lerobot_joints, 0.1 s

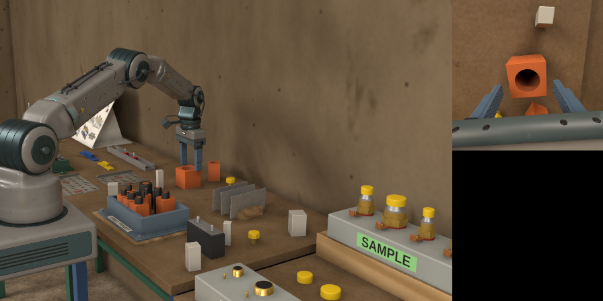R joints -25 63 7 54 -7 63 30, 667 318 73, 0 0 -100, -2 100 0, 78. Torso joints 575. Base. Camera -293 -1347 629, 53 81 -26, 84 -55 1
{"j1.pos": -24.6, "j2.pos": 63.3, "j3.pos": 7.1, "j4.pos": 53.9, "j5.pos": -7.4, "j6.pos": 63.1, "j7.pos": 29.9, "grip.pos": 71, "t1.pos": 574.6, "forward.pos": 0.0, "left.pos": 0.0, "turn_left.pos": 0.0}

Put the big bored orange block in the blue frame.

{"j1.pos": -24.4, "j2.pos": 64.0, "j3.pos": 7.1, "j4.pos": 54.4, "j5.pos": -7.4, "j6.pos": 61.5, "j7.pos": 29.6, "grip.pos": 71, "t1.pos": 574.7, "forward.pos": 0.0, "left.pos": 0.0, "turn_left.pos": 0.0}
